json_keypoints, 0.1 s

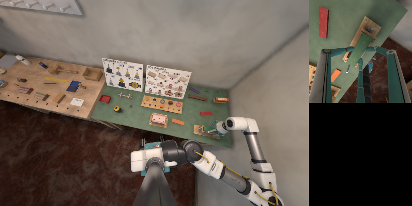R 140 -513 965, 2 -1 -100, -94 34 -2, 42, tips 0 -30 199, 22 13 199, -22 13 199. Base. Head -8 66. Camera 58 -19 1863, 41 -5 -91, -13 -99 -1
{"arm": {"points": [137.8, -511.9, 1085.0, 169.1, -523.0, 965.6, 110.8, -502.2, 964.4], "thumb": [0.0, -30.0, 199.0], "index": [22.2, 13.4, 198.7], "middle": [-22.5, 13.4, 198.8]}, "base": [0.0, 0.0, 0.000], "head": [-0.134, 1.145]}

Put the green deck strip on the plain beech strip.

{"arm": {"points": [137.7, -511.1, 1071.8, 161.8, -519.7, 952.3, 117.8, -504.0, 951.4], "thumb": [0.0, -20.9, 197.5], "index": [19.5, 7.0, 197.6], "middle": [-20.2, 6.8, 197.8]}, "base": [0.0, -0.1, 0.000]}
